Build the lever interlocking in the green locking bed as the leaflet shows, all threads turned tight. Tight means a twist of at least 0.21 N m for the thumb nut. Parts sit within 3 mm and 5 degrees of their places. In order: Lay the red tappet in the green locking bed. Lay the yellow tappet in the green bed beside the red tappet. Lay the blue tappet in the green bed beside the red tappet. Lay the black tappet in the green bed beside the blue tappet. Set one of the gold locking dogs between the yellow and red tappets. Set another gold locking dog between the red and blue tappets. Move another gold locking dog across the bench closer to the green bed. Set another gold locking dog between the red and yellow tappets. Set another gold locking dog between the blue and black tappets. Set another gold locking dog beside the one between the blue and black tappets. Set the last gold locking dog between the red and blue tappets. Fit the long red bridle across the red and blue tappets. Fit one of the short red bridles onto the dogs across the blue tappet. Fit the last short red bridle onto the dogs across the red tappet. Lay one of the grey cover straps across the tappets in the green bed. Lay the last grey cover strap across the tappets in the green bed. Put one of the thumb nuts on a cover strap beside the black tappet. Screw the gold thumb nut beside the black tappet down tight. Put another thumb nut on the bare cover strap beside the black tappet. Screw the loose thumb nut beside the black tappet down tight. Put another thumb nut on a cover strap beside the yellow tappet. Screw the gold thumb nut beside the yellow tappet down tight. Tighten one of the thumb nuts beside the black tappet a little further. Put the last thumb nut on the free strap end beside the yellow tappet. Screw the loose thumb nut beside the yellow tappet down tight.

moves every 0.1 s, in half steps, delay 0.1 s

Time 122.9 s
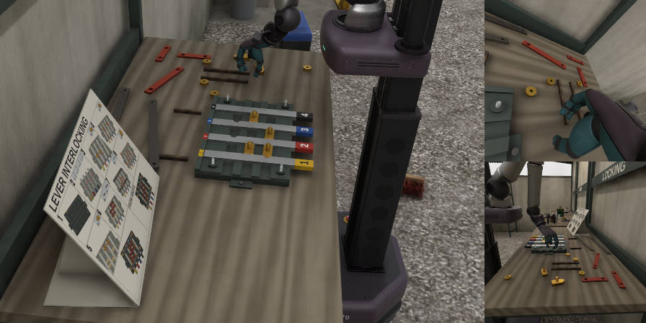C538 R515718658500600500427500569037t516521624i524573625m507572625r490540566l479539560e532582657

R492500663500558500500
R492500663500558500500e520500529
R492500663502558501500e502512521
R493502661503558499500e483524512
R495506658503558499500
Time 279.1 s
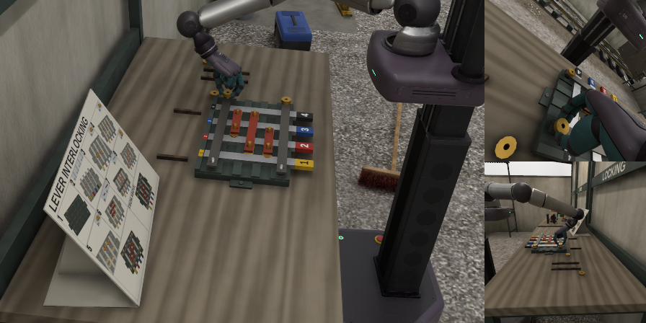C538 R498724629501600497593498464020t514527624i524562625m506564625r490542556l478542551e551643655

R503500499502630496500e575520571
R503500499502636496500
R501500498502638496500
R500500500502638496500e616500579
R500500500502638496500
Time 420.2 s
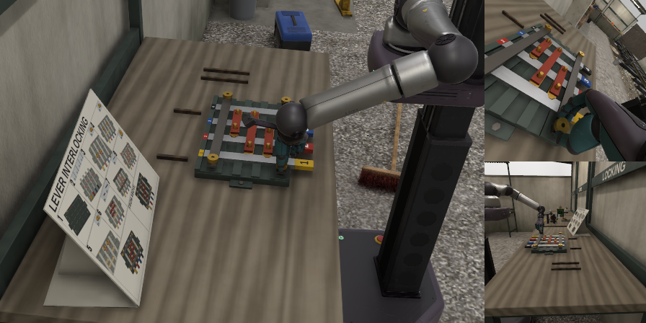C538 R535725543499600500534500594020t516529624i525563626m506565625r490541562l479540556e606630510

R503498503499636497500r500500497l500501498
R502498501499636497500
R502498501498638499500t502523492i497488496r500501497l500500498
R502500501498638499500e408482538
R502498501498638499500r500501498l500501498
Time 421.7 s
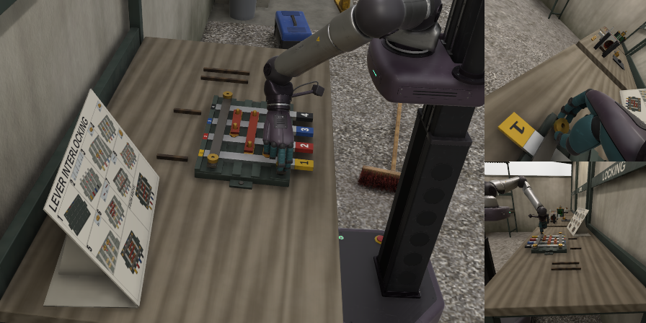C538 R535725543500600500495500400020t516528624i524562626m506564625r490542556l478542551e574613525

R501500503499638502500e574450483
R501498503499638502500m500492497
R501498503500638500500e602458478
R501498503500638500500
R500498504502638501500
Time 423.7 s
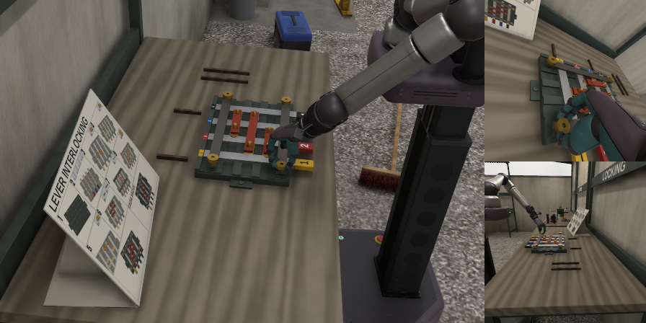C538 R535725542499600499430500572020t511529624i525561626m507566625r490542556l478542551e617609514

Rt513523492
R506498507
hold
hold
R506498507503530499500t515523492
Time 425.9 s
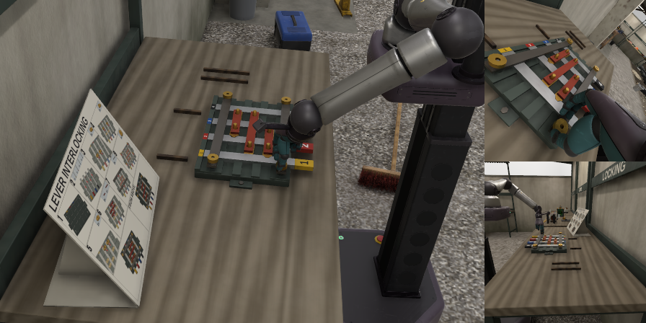C538 R536725542500600500486500599044t516514624i524573626m506573625r490540566l478540557e611617512

R497500503500478500500t496502500
R497498503500442500500t503512500l501500501
R499498502500406500500t506513501
R502496501502386501500
R504498502501380503500l500499501
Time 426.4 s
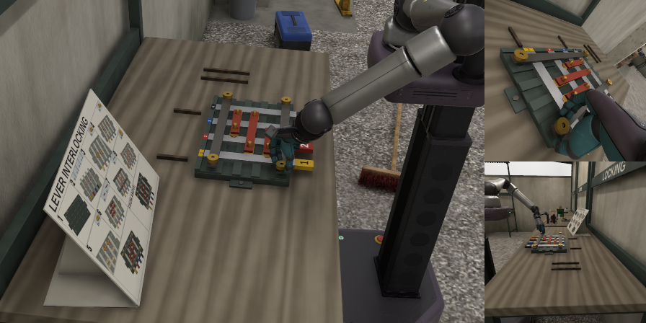C538 R535725543500600500447501585038t514520625i524573626m506573625r490540566l479540559e616613513

R501498503501378503500
R502498501499398502500
R502498501500434500500
hold
hold
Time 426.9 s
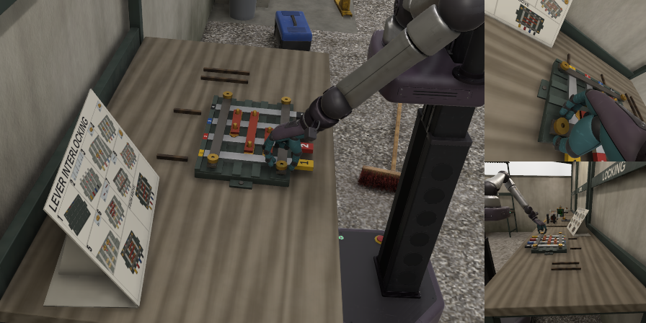C538 R535725543500600500407500537038t515520625i524573626m506573625r490540566l478539559e611603516

hold
hold
R501498503t500506500i500495500m500496501
R501496503
R501496503499500502500t500506500i500494500m500495500
Rt500506500i500494500m500494500
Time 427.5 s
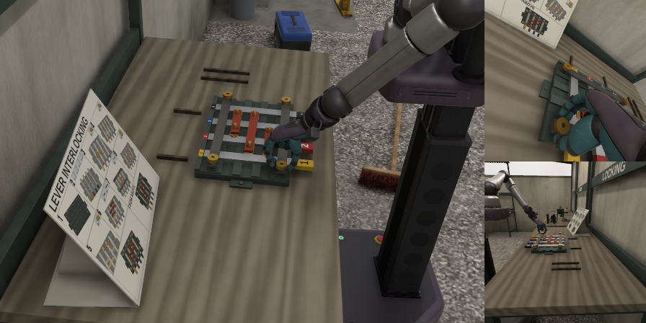C538 R535725543500600500407500537029t515525625i524569626m506570626r490540566l478539559e611603516

Rt500506500i500494500m500494500
Rt500501500i500494500m500494500
Rt500507498i500497499m500497499
R502500501500506500500t501517495i499494498m499494497r500500498l501501498
R502500501500536500500t502525491i498490496m499491495r500500497
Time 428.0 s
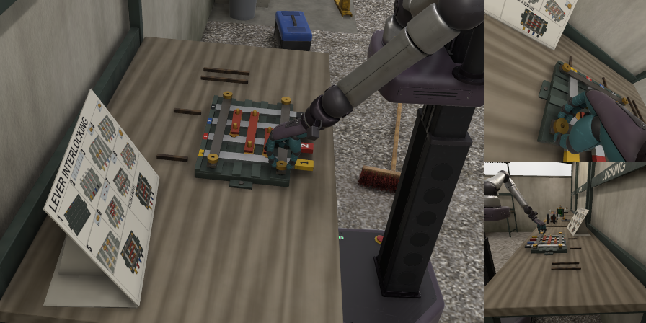C538 R535725543499600500407500537023t515527625i524564626m507565626r490540566l478539559e612603516

R501500503500570500500t502525491i498489496m499489495l501500497
R501498503498596499500t503525491i498488496m500488495r500500497l501500498e535554481
R503498503498608499500i498490497r500500497l501500498
R503498503498612499500t509524492i498490497m499486495r500500497l500500498
R505498504501606498500r500500497l500500498
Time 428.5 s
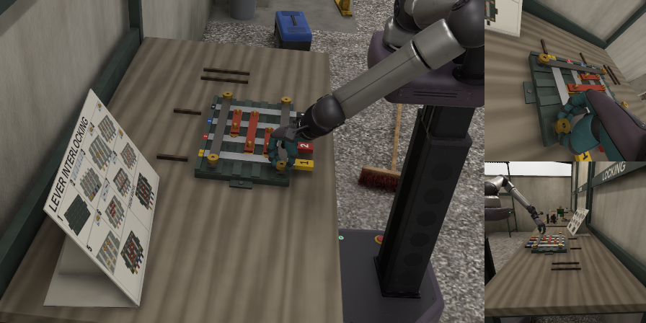C538 R535725542499600499445500584019t507530623i525562625m506566626r490540561l479540555e617613513

R506498505501578498500t514523493l500500498
Rt514524492i497489496m500488495r500501497l500501498
hold
Rt516523493i496486496m500491496l500501498
hold
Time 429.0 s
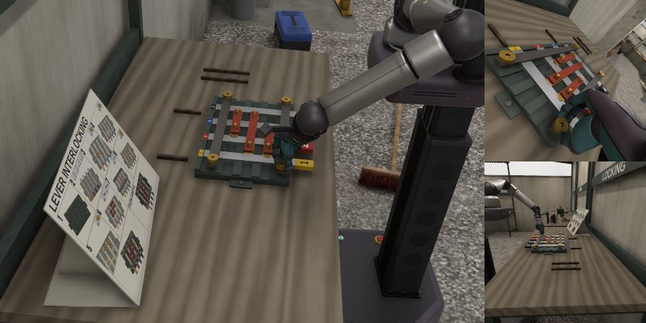C538 R536725543499600500476500597017t508532623i525565626m505563625r490541557l478541552e614617512

Rt517523492i496485495r500501499l500501499
R497498501t509511497i498492497m500495498
Rt500499500i500499500m501500500r500500501l500500501
Rt500498500i500502500m500502500r500499501
Rt501496500i500504500m500504500
R497498501500500500500t503490500i500510499m500511500r500500502l501499502
Rt506488500i499510499m501512499r500500502l501499504
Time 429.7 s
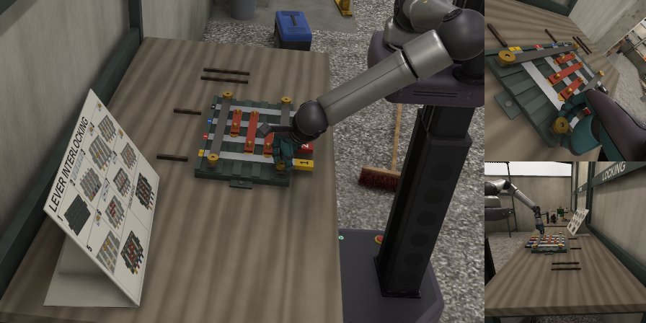C538 R535725543499600500477500597025t507527624i525568626m505567625r490541558l478541552e613617512

Rt506492501i499505500m501508500r500501504l500500503
Rt504498500i499500500m501501500r500500504l500500503
R503488503t502501500r500500504l500500503
R504466506t501501500i499499500r500500502l500500502
R505454533500494500500r500500502l500500502
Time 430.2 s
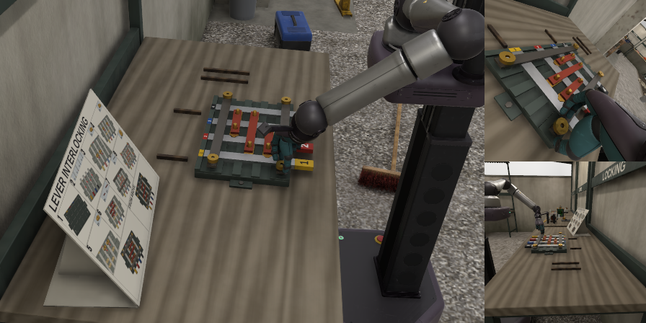C538 R535724543500600500477500597041t514519624i524575625m507575625r490541564l478540557e613617512

R509460577500486500500r500500502
R511476621500478500500
R515490647500474500500l501499501
R515496656500472500500
R518498659500470500500
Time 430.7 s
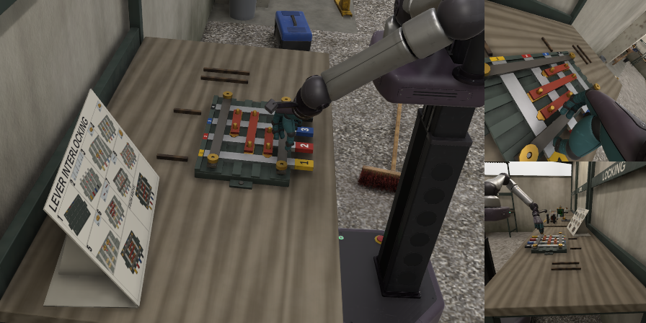C538 R537718565500600499463500593040t514519624i524574625m507575625r490541566l479539560e609605516

R518498659500470500500
R518500659502470501500
R516500659501470503500
R516498659501470503500
R516498659501472503500e319480634
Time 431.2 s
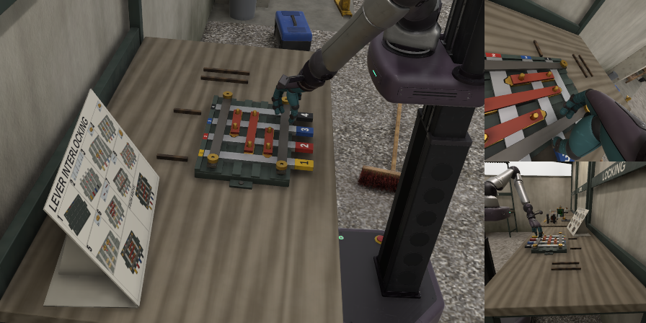C538 R540718598500600500444500583040t514519624i524574625m507575625r490541566l479539560e578595531

R517498657499472502500e329500647
R516506635499476502500e355520637
R516516601500480500500e390536608
R511528564500488500500e424550567
R507538534
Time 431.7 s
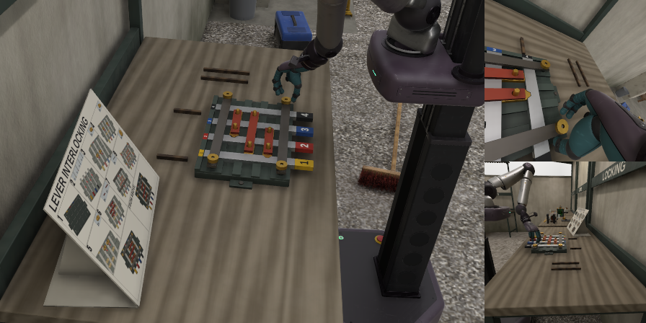C538 R543720623500600500431500572040t514519624i524574625m507575625r490541566l479539560e550598556

R503536512
hold
R501510503
hold
hold
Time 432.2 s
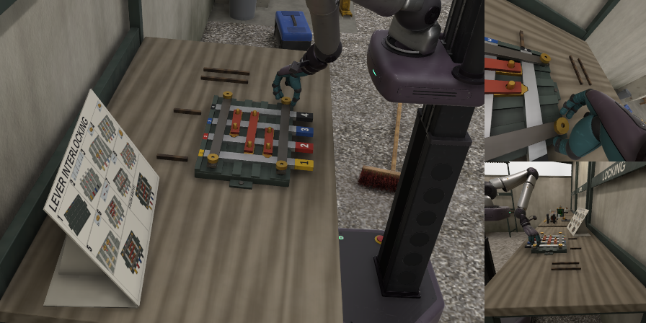C538 R543725625500600500431500572040t514519624i524574625m507575625r490541566l479539560e546604557

hold
R502498501t501505500i500495500m500496500
hold
Ri500495500m500496500
R502498501t500504500i500495500m500496500
Ri500495500m500496500
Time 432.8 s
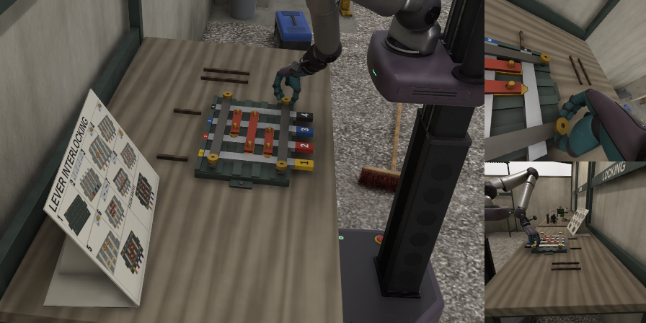C538 R543725625500600500431500572029t515524624i524568625m507569625r490541566l479539560e546604557

Rt500503500i500495500m500496500
Rt500499500i500495500m500496500
R501500503499506502500i500499500m500496500
R501500503499534502500t500501500i500498500m499500500
R501500503500568500500t501510498i499495498m499497498r500500499l500500499
R502498501500596500500t502519495i499491497m500493497r500500497l500500497
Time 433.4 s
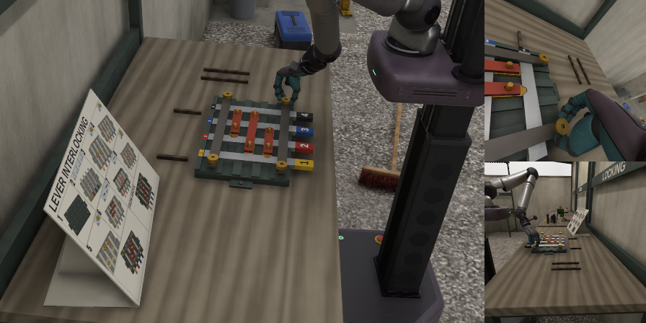C538 R543725625499600500438500578025t515524624i524564626m506565625r490541566l479539560e548603555

R503498499498608499500t502525492i498489496m500491496
R503498497498612499500t504523493r500500497l501500497
R505498498498606499500m499490496r500500497e534538434
R505498498498578499500t510522494l501501498
Rt512521494i498489497r500500497l500500498
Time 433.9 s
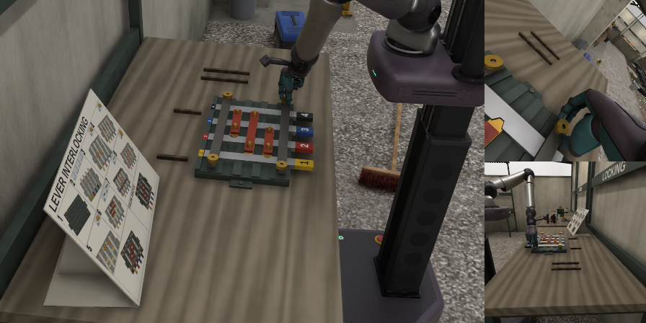C538 R543725625499600500507500600019t509529623i524563625m506563624r490541561l479539555e556606542

Ri498488496l500500498
Rt514519494r500501497l500500498
hold
Rt515519494i496487496r499501498l500501498
R500498500500522500500
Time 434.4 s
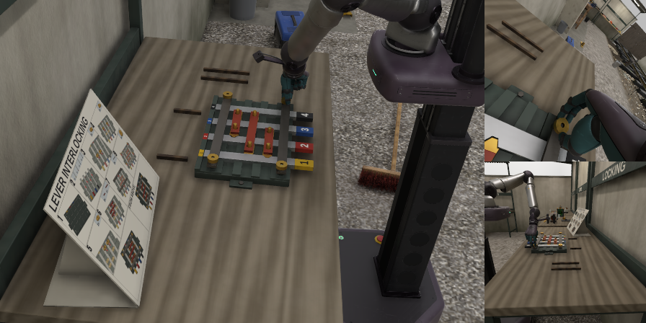C538 R543725625499600500519500598018t508530623i525563625m506564624r491541557l479540552e556607541

R500498500500558500500t516520494m500489496r499501499l500501499
R500498500498572499500
R500498500498554499500t518520494r500501499l500501499
hold
R497498501500510500500
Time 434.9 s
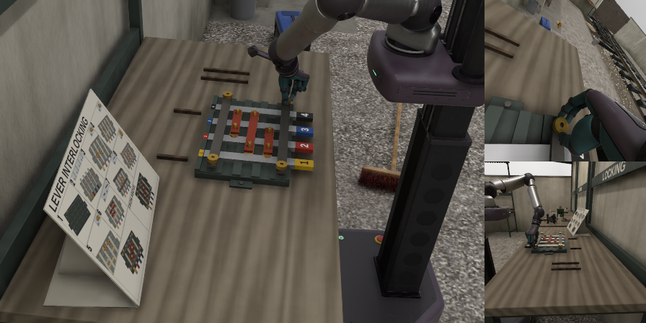C538 R544725625500600500550500587019t508530623i525564626m506564625r490543556l478542551e555611540

hold
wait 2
Rt513515496i497489497m499492497
Rt505505499i499496499m500497499
Rt500499500i500501500m500501500
Rt501496500i500503500m501503500
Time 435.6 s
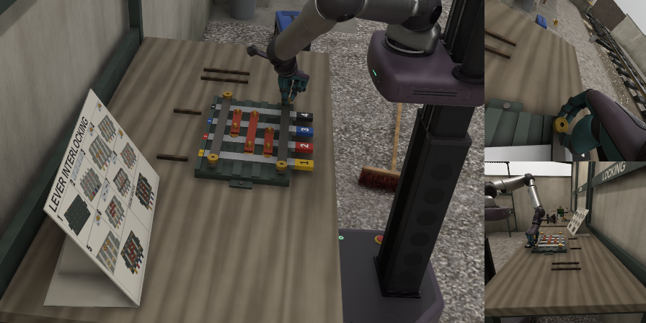C538 R543725624500600500551500586020t507530623i525565626m506565625r490543556l478542550e555612540

Rt501494500i499504499m500504499
Rt504483501i500516499m500516500r500500503l500498504
Rt505482501i500522498m500522499r500499503l500499503
R503500503t505487501i499514499m500515500r500498507l501498505
Ri499503500m500504500r500499504l501499503
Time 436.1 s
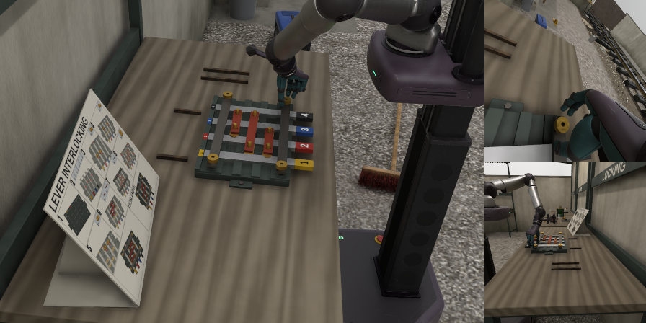C538 R543725624500600500551500586058t512512624i525585625m506585625r490542559l478540554e555611540

Rt502499500m500498501
R503496503r500500502l500500502
R503476503i500499500
R503452503m500499500r500500502
R504424502r500500502l501500502
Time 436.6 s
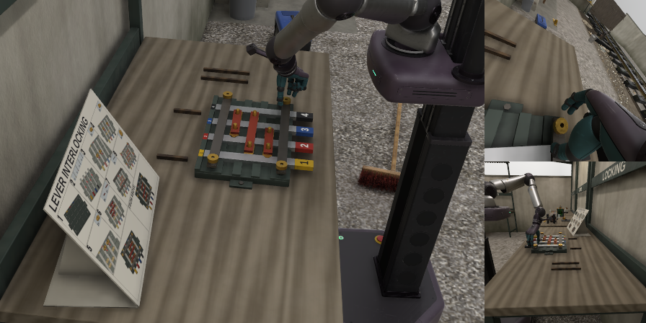C538 R543723625500600500551500586060t515510624i524585625m506585625r490541564l478539558e555611540

R504406502
R502396501
R504394502r500499501
R501402503
R503418503
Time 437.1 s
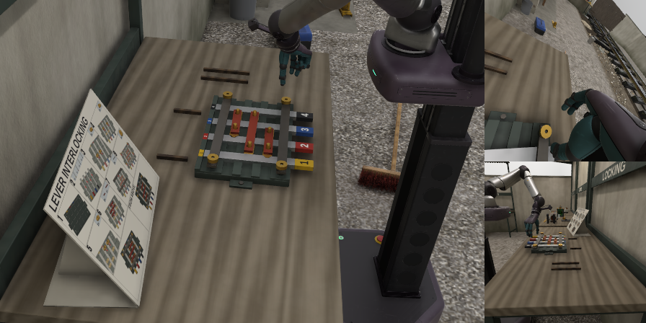C538 R543703625500600500551500586060t515510624i524585625m506584625r490540566l479539559e564598539

R503446503
hold
hold
hold
hold
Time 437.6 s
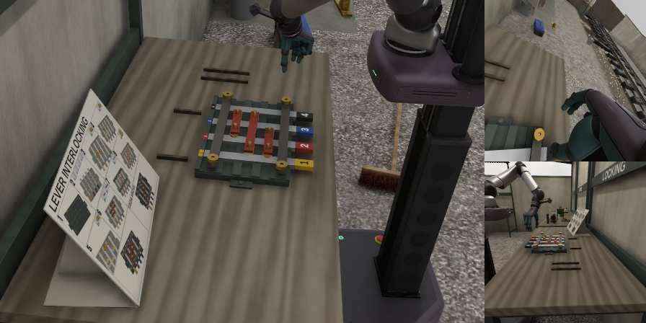C538 R543695625500600500551500586060t515510624i524585625m506584625r490540566l479539559e570591539

hold
hold
hold
hold
hold
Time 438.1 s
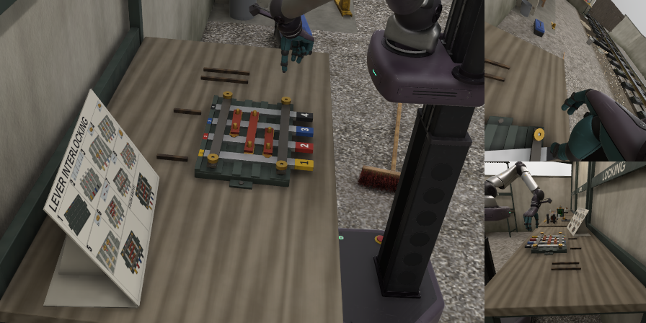C538 R543695625500600500551500586060t515510624i524585625m506584625r490540566l479539559e570591539

hold
hold
hold
hold
hold
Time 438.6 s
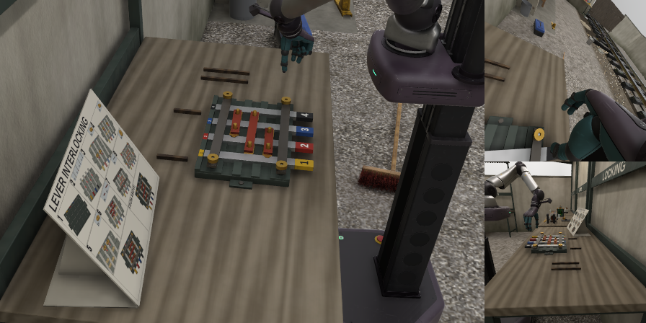C538 R543695625500600500551500586060t515510624i524585625m506584625r490540566l479539559e570591539

done
